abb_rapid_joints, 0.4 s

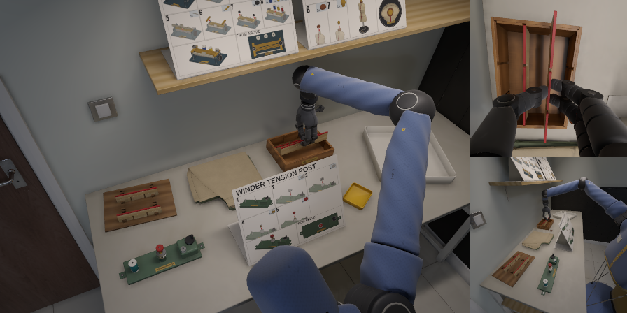R joints 127 39 -144 76 -74 32 -64, 858 -541 107, -5 -5 -100, -100 -1 5, 0, tips 0 -10 176, 15 10 178, -15 9 178. Torso joints 502. Base. Camera -87 212 1184, 64 -28 -71, -40 -92 0
MoveAbsJ [127.4,39.3,-143.6,76.2,-74.4,32.4,-63.7], vmax, fine, tool0;
g_MoveTo 0.0;
Set_thumb [0.0,-10.3,175.9];
Set_index [15.2,9.7,177.6];
Set_middle [-15.2,9.3,177.8];
Set_torso [501.6];
Set_base [0.0,0.0,0.0];

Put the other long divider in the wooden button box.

MoveAbsJ [126.9,39.7,-143.2,76.2,-74.0,32.8,-63.6], vmax, fine, tool0;
Set_thumb [0.0,18.0,159.2];
Set_index [15.2,-13.6,166.4];
Set_middle [-15.2,-13.9,165.9];
